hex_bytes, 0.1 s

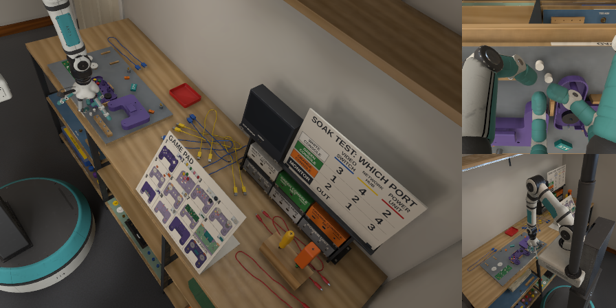R -433 1114 1057, 0 100 0, 24 0 97, 18, tips 0 -17 133, 113 -37 129, 10 14 133, -10 14 133, -111 -36 131. Base. Camera 1983, 13 78 62, 99 -17 0

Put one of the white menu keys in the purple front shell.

80680484D800800800E2B800800800800800800800800800800800800800800800800800800
